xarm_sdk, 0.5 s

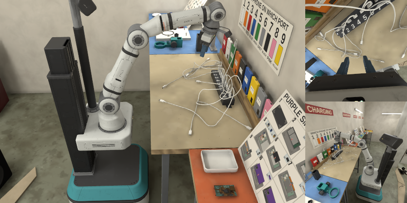R 562 66 177, -12 19 -97, -48 -87 -11, 42. Base. Camera 281 -1175 772, 1 81 -59, 100 -2 -1
arm.set_servo_cartesian([562.1, 66.2, 176.8, -173.3, 11.1, -27.3])
arm.set_gripper_position(322)
base.move(0.0, 0.0, 0.0)

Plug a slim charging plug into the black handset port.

arm.set_servo_cartesian([553.8, 54.3, 65.7, -179.6, 36.6, -39.2])
base.move(0.1, 0.0, 0.0)
